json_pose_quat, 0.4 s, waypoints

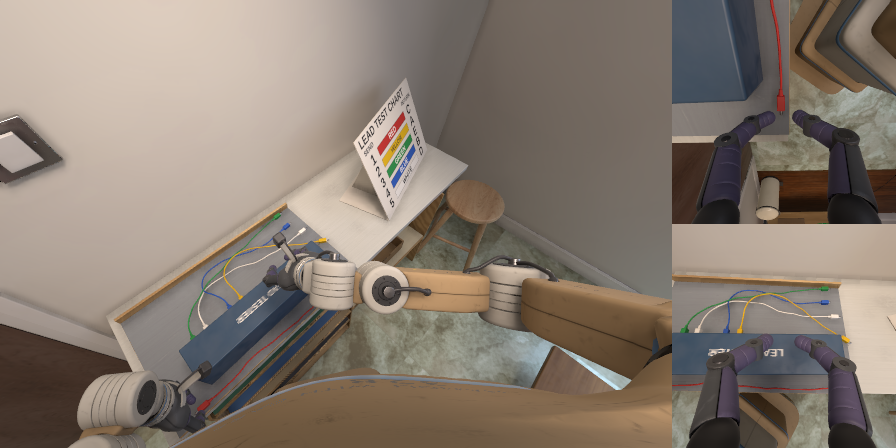R 390 49 196, 60 39 -70, 55 -84 0, 25, tips 0 -21 146, 0 20 146. L 166 265 66, 0 0 -100, -82 -57 0, 19, tips 0 18 146, 0 -18 147. Base. Camera 85 -14 738, 58 -12 -81, -20 -98 0
{"right": {"position": [0.390, 0.049, 0.196], "rotation": [0.109, -0.883, -0.264, -0.372], "gripper": 0.025, "thumb": [0.000, -0.021, 0.146], "index": [0.000, 0.020, 0.146]}, "left": {"position": [0.166, 0.265, 0.066], "rotation": [0.001, 0.886, -0.463, 0.000], "gripper": 0.019, "thumb": [0.000, 0.018, 0.146], "index": [0.000, -0.018, 0.147]}, "base": [0.000, 0.000, 0.000]}

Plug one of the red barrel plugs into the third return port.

{"right": {"index": [0.000, 0.021, 0.146]}, "left": {"position": [0.173, 0.267, 0.054], "rotation": [0.002, 0.885, -0.465, 0.000], "thumb": [0.000, 0.018, 0.145]}, "base": [0.000, 0.000, 0.001]}
